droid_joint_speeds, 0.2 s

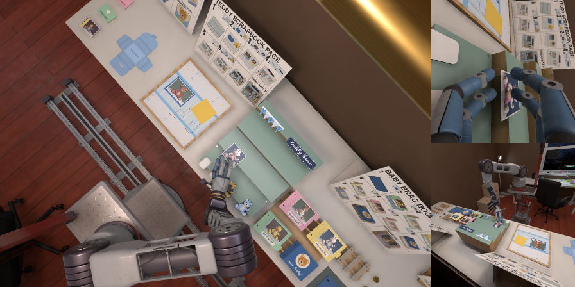R joints 29 71 123 -63 -71 5, 632 -32 86, 71 58 -41, 51 0 86, 22, tips 18 -19 147, 18 19 147, -18 20 146, -18 -19 146. Torso joints 603. Base. Camera 620 -13 1192, 3 6 -100, 75 -66 -1

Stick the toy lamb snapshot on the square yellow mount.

[-0.02, 0.01, -0.07, -0.01, 0.02, 0.05, 0.82, 0.000, 0.000, 0.000, 0.000, 0.000, 0.000, 0.000, 0.000, 0.000, 0.000, 0.000, 0.000, 0.000, 0.000, 0.000, 0.00]
